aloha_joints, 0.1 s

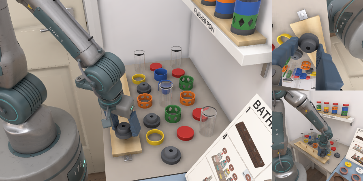R joints 10 0 141 21 46 -102, 323 15 60, -3 27 -96, -97 23 10, 56. Torso joints 32. Camera 509 -570 639, -16 79 -59, 99 16 -5
[0.172, -0.006, 2.465, 0.373, 0.800, -1.776, 0.62, 0.032]

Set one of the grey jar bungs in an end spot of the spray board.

[0.172, 0.015, 2.479, 0.387, 0.766, -1.794, 0.55, 0.032]
